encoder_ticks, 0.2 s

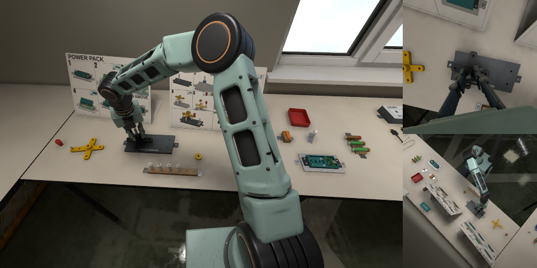R joints -9 48 48 91 -50 53 -125, 490 375 865, 18 7 -98, 34 -94 -1, 23. Torso joints 296. Base. Camera -3 130 1428, 65 -4 -76, -6 -100 0
1946,2596,2598,3082,1474,2647,625,23,296,0,0,2048

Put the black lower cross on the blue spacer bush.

1946,2595,2599,3081,1475,2647,624,37,296,0,0,2048
